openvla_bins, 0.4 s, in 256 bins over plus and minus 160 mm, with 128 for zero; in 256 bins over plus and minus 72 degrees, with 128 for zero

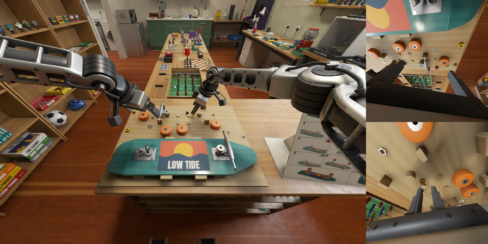R 59 -59 622, -33 57 76, -38 66 -65, 23. L -152 -41 465, 14 31 94, -95 -22 22, 110. Base. Head 0 45. Camera 469, 0 -71 -71

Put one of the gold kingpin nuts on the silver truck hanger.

125 128 145 128 129 131 53 128 128 128 128 128 128 255 128 128 128 128 128
